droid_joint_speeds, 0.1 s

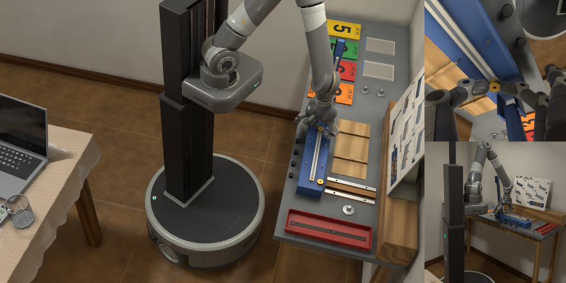R joints -57 31 -44 133 50 40 145, 435 161 73, 3 17 -99, -98 20 0, 17, tips 0 -22 157, 30 97 176, 0 18 160, -30 95 176. Torso joints 783. Base. Camera 921 -1196 1495, -40 54 -74, 79 61 2

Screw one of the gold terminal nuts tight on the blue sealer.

[0.48, -0.03, 0.44, -0.24, -0.79, 0.26, -1.60, 0.86, 0.000, -0.014, 0.000, 0.000, 0.000, 0.000, 0.000, 0.010, 0.002, 0.000, 0.000, 0.000, 0.000, 0.000, 0.000, 0.00]
